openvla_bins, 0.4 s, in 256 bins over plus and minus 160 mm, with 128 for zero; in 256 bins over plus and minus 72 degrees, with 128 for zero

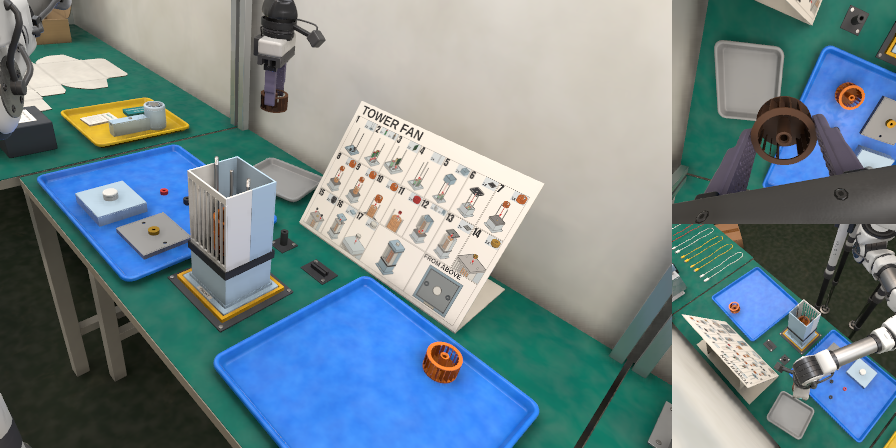R -130 -275 1005, -13 82 56, -18 53 -83, 56. Base. Camera 607, 13 -82 -56

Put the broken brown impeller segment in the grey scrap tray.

125 150 198 134 91 102 120 128 128 128
